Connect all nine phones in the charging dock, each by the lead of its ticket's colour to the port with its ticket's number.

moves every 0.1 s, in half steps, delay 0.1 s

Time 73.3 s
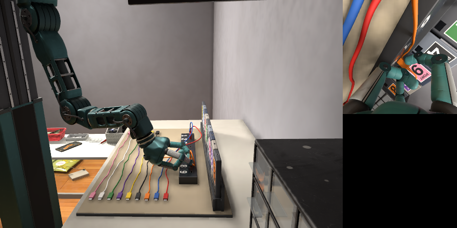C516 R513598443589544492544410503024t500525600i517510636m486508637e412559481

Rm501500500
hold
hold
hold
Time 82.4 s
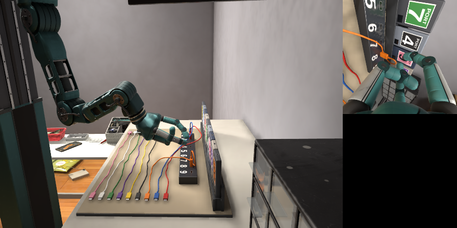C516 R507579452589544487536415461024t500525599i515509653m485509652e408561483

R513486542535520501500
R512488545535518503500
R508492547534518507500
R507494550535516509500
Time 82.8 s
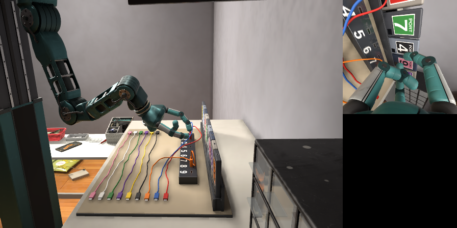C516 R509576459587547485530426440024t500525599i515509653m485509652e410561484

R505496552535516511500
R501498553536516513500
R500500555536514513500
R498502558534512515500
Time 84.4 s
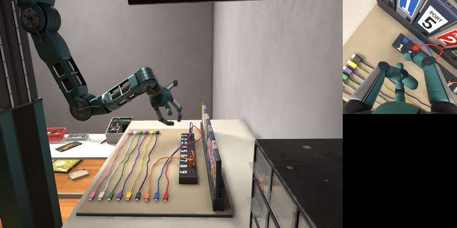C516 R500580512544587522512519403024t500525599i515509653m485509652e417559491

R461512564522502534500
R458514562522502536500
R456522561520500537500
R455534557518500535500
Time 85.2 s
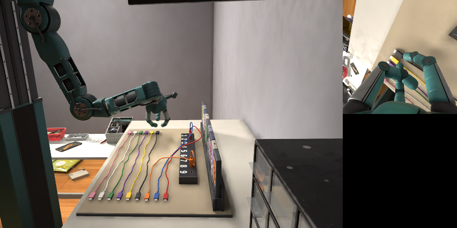C516 R483592535504589545495545411024t500525599i515509653m485509652e415560495

hold
hold
R502498500
hold
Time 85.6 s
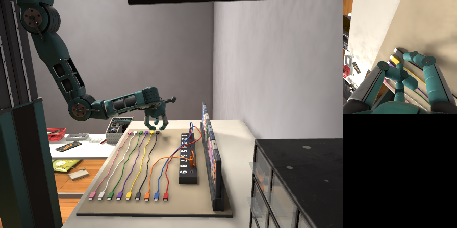C516 R481595536503589546494546411024t500525599i515509653m485509652e414560495

R502498500
R502498500
hold
hold
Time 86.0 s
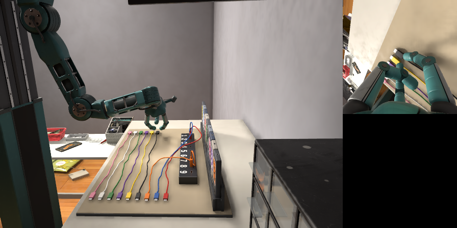C516 R482595536503589546495546411024t500525599i515509653m485509652e414560495

R500516500
R498530500
R498534500
R500524500
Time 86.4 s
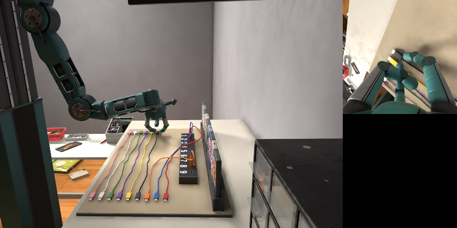C516 R482598536503589546494546411024t500525600i515509653m485509652e414560495

R500514500
hold
R508500500
R516498499
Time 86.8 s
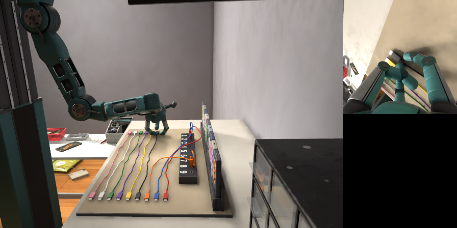C516 R482601536503589546495546411024t500525599i515509653m485509652e413560495

R522498499
R524500499
R524500499
R520498498
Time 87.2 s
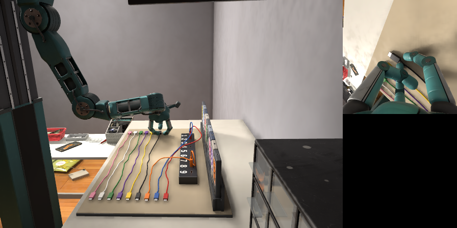C516 R486601535503589546494546411024t500525600i515509653m484509653e417559495

R510494500
R500486500
R493476504
R490472508
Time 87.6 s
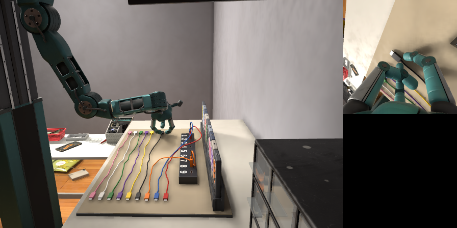C516 R488599535503589546494546411024t500525599i515509653m485509653e420558495

R493480508
R497492503
hold
hold
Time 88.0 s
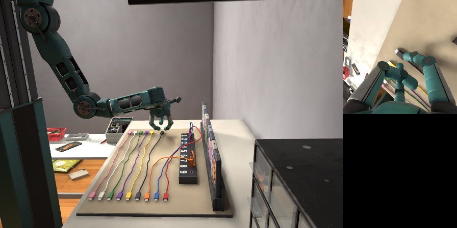C516 R487595536503589546494546411024t500525600i515509653m485509653e419558496

hold
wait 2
R498502500
hold
hold
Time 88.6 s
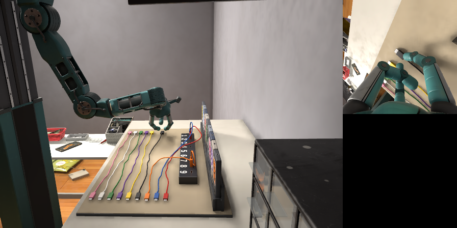C516 R487596536503589546494546411024t500525599i515509653m485509653e418559496

hold
R501504504500502500500t500478524i506503486m494503486
R500508508500504500500t500457535m494503487
R499510513t500463529m495503489
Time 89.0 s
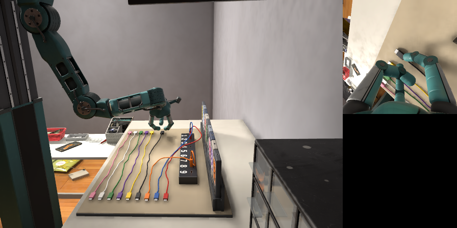C516 R487596537503589546494546411018t500515613i516509646m484509646e418559496

R499510513500504500500t500475515i502501494m498501494
R498510511500504500500t500487506i500500497
R498510511500504498500
R499516506t500496501
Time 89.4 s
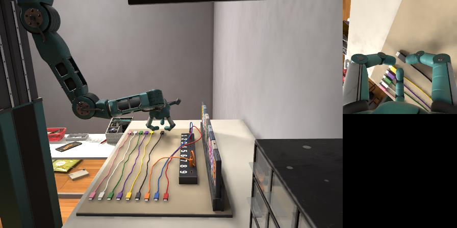C516 R486598539504589545491546411026t500480636i519511637m481511637e417559496

R500524502500502500500
R500526500
R500520500
R500516500
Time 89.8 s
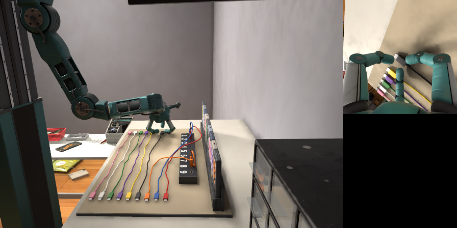C516 R486603540505589545490546411028t500478637i519511636m481511636e416560497

R500512500
hold
hold
R500502500
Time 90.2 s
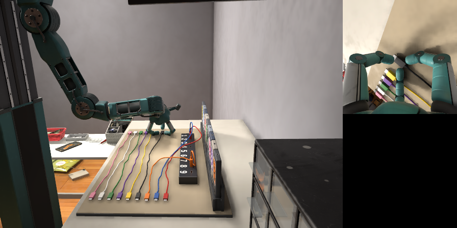C516 R486604540505589545491546411027t500478637i519511636m481511636e416559497

Rt500503500i498499501m502499501
Rt500506500i493496501m507496501
Ri492495501m508495501
Rt500504500i495497500m504497500
Rt500504500i500500499m500500499
Rt500504500
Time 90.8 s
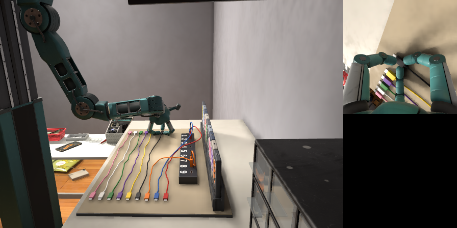C516 R486604540505589545491546411017t500484637i515509638m485509638e416559497

Rt500500499i495497497m505497497
Rt500505494i486492491m513492491
Rt500512490i478487483m522487483
Rt500516487i473484474m527484474
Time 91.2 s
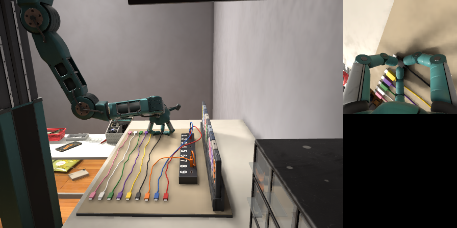C516 R486605540505589545490545411015t500487635i515509637m485509637e416560497

Rt500511492
Rt500503498i473485474m527485474
Rt500496505i476486478m524486478
Rt500486513i495497499m505497499
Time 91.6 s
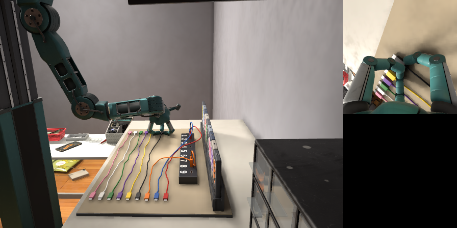C516 R486604540505589545491545411007t500502624i515509637m485509637e416560497

Ri494497499m506497499
Ri493496499m506496499
Ri493496498m507496498
Ri492495496m508495496
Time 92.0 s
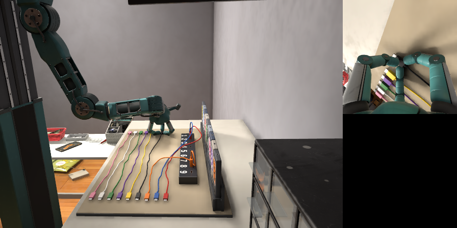C516 R486604540505589545491546411014t500488636i515509639m485509639e416559497

Ri491495495
Rm509495495
Rt500499505i490494494m510494494
Rt500511506
Rt500517497
Rt500523485
Rt500524483
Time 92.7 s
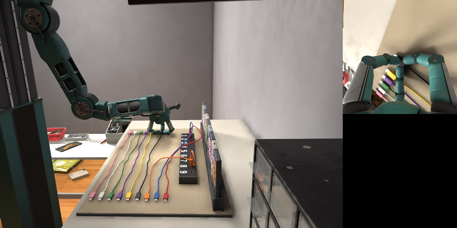C516 R487603540506589546491546412011t500492642i515508640m485508640e416559497

Rt500521480
Rt500518478
Rt500516480
Rt500509489
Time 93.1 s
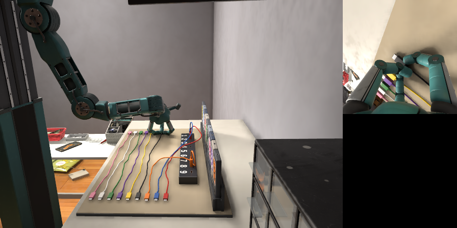C516 R487604540505589545491546412020t500521617i515508640m485509639e416560497

Rt500503497
hold
hold
Ri494496497m506496497
Ri499499500m501499500
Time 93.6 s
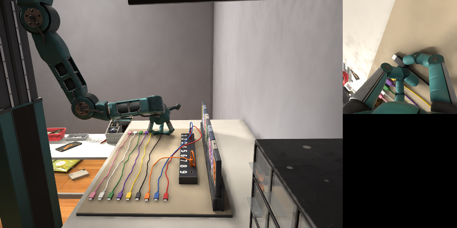C516 R487604540505589545491546411025t500530607i514508639m486508639e416559497

Ri501500500m499500500
Rt500499500i502501500m498501500
Rt500498501i503502500m497502500
Rt500497501
Rt500478517i506504499m493504499
Rt500468522i511507499m488507499
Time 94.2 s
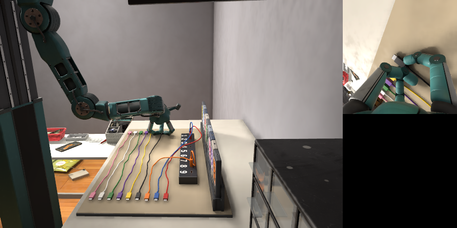C516 R487604540505589545491546411025t500527608i515509638m485509638e416560497

Rt500461523i513508498m487508498
Ri512507499m488507499
Rt500481507i509505500m491505500
hold
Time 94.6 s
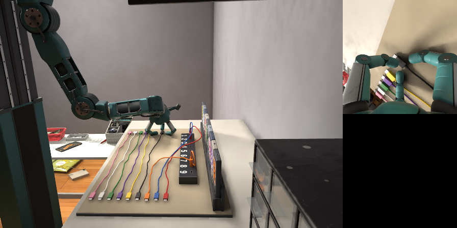C516 R486604540505589545491545411033t500486633i526515635m474515634e416560497

Rt500494502m496502502
Rt500497501i502501502
R500504498500498500500m498501503
R502504500500492500500i501500503m499501504
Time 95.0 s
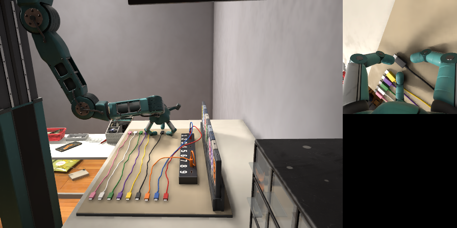C516 R486604540505589545491545411041t500478636i528516635m472516634e416559497

R504504499500490500500i500500503m500500504
R504504499500492500500i499499503m500500503
hold
Ri498499501m501499501
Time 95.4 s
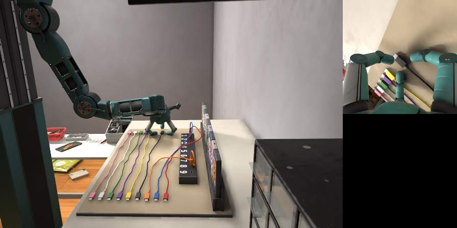C516 R486604540503589545495545411041t500478636i528516637m472516637e418559497

hold
Ri498499500m502499501
Ri498499500m502499501
Ri497498500m503499501
hold
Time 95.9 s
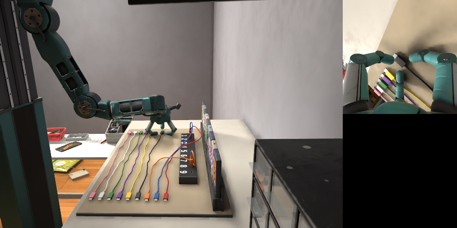C516 R486604540502589545495545411038t500478636i526515637m473515637e419558497

hold
Rm502499500
Ri500500499m502499500
hold
hold
hold
hold
Ri501501500
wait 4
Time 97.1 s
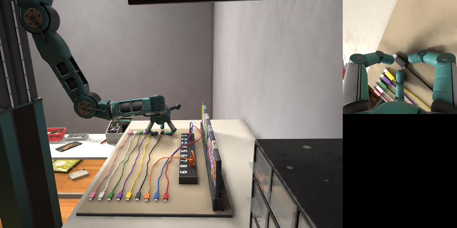C516 R486604540502589545495545411035t500478636i524514636m476514636e419558497

hold
hold
hold
Ri501500501
hold
hold
hold
Rm500500501
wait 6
Rm499500501
hold
hold
Ri502501501
hold
hold
hold
hold
Rm499501501
hold
Ri502501502
Rm499501502
hold
hold
Ri502501501
hold
hold
hold
hold
hold
Rm498501501
hold
hold
hold
hold
Ri502501500
R502502502500504500500
R498494502500514500500
R497488503500518500500
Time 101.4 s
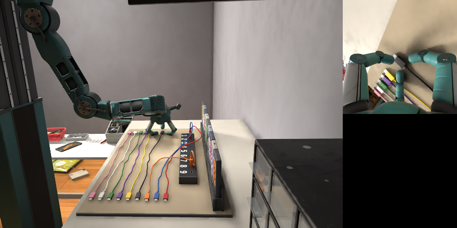C516 R487604540503589545494545411037t500478636i525515637m475515637e418559497

R497490503502512500500i499499500m501499500
R500494500i497498500m503498499
Ri496497500m504497499
R502498500i495497500m505497499
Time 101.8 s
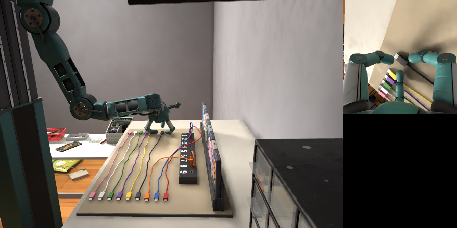C516 R486602540507589545487546412036t500478636i524514637m475514637e414560497

Rm504497500
R500502500m503498500
R500508500
R500512500
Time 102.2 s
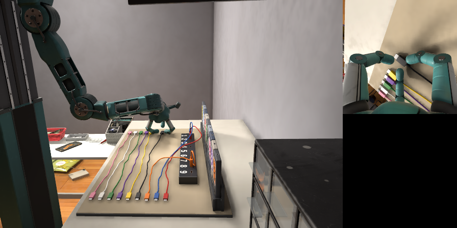C516 R486602540507589545487546412029t500478636i520512637m480511637e414560497

R500512500
R500510500
hold
hold
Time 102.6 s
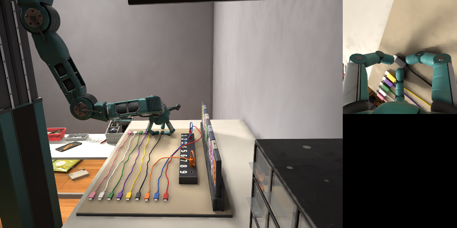C516 R487604540507589545487546412028t500478636i520511636m481511636e414560497

Rt500503500i496498500m504498500
Rt500509500i491495500m509495500
Rt500500499i498499499m502499499
Rt500506496i490494493m510494493
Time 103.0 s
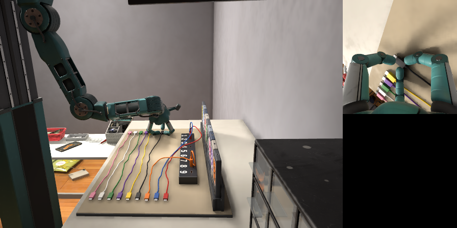C516 R487605540507589545487546412018t500483636i516509637m485509637e415560497

Rt500511491i483490485m517490485
Rt500518487i476486477m524486477
Rt500513491
Rt500505498i476486478
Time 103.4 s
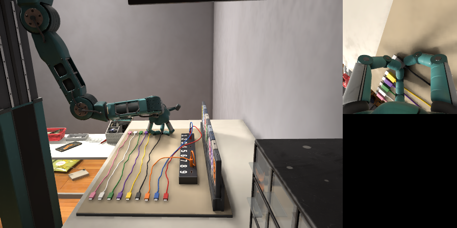C516 R486605540507589545487546412009t500496625i516509635m485509635e414560497

Rt500499504
hold
Rt500499502
Rt500500499
Rm524486478
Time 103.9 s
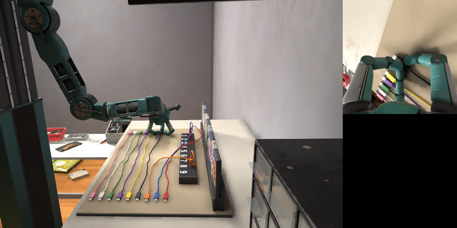C516 R486605540507589545487546412008t500498626i516509636m485509636e414560497

Rm523486478
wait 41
Rt500516495
hold
Rt500516494
Rt500516489
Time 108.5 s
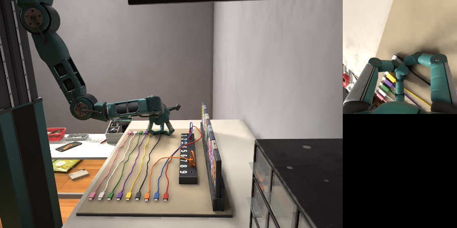C516 R486605540507589545487546412015t500512622i516509636m485509636e414560497

Rt500516486
Rt500512488
hold
hold
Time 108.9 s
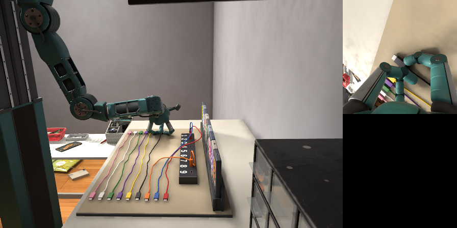C516 R486605540507589545487546412026t500528608i516509636m485509636e414560497

hold
R499472486
R501442469499500496500
R504424454499502476500
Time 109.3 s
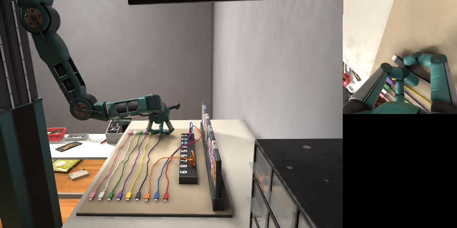C516 R486601538507589545487546412026t500529607i516509636m485509636e414560497

R505424448499500455500
R505434448498500443500
R506444454497500439500
R509458457497500439500
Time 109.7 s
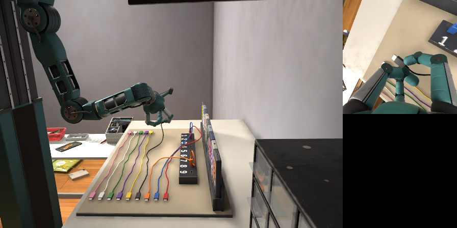C516 R488586528534583543501546411026t500529607i516509636m485509636e407562494

R512464459497500439500
R512470461497500439500
R510472463497500439500
R512476463497500439500
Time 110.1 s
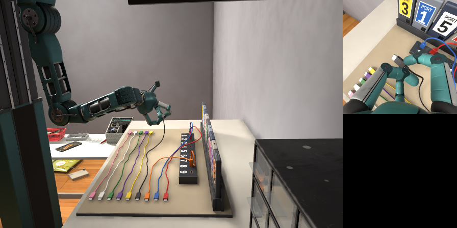C516 R491579520566563541520539410026t500529607i516509636m485509636e395565494

R512478463495498440500
R515482464489496441500
R515484466481494443500
R515488466476494444500
